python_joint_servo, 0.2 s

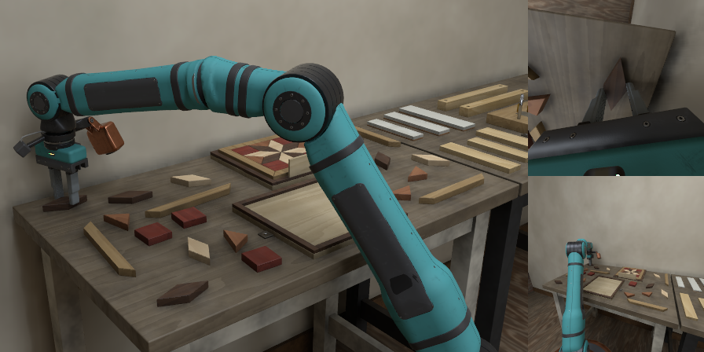R joints -35 28 72 0 80 99, 780 494 23, 0 0 -100, 90 43 0, 37. Base. Camera -562 841 615, 78 -50 -38, -54 -84 0
arm.servo_j([-0.602, 0.493, 1.250, -0.002, 1.396, 1.730])
arm.gripper.move(0.037)
base.move(0.000, 0.000, 0.000)

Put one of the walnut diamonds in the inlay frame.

arm.servo_j([-0.602, 0.489, 1.232, -0.002, 1.419, 1.729])
arm.gripper.move(0.028)
